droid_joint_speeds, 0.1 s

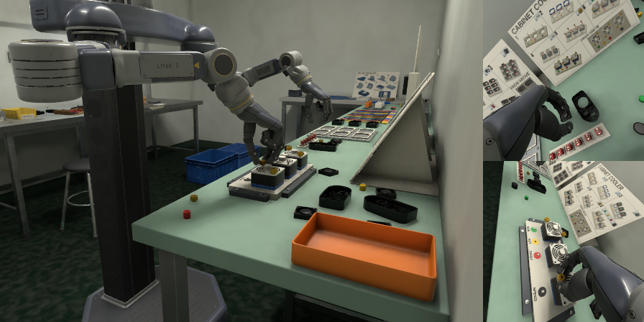R joints 51 84 -90 109 79 -55 9, 460 -94 69, 0 0 -100, 64 76 0, 13, tips 12 33 123, 24 60 125, 6 62 125, -10 43 56, -22 42 51. L joints 90 75 -76 106 71 -71 12, 449 405 98, 0 0 -100, -100 0 0, 22, tips 16 -28 125, 24 -65 125, 6 -65 125, -10 -40 66, -22 -40 59. Torso joints 475. Base. Camera 775 -791 267, -45 85 -26, 88 47 0

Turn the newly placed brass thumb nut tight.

[-0.15, -0.23, 0.25, -0.64, 1.18, -0.46, -2.32, 0.87, 0.000, 0.000, 0.000, 0.000, 0.000, 0.000, 0.000, 0.000, 0.000, 0.000, 0.000, 0.000, 0.000, 0.000, 0.000, 0.00, 0.00, 0.00, 0.00, 0.00, 0.00, 0.00, 0.77, 0.000, 0.000, 0.000, 0.000, 0.000, 0.000, 0.000, 0.000, 0.000, 0.000, 0.000, 0.000, 0.000, 0.000, 0.000, -0.001, 0.000, 0.000, 0.00]
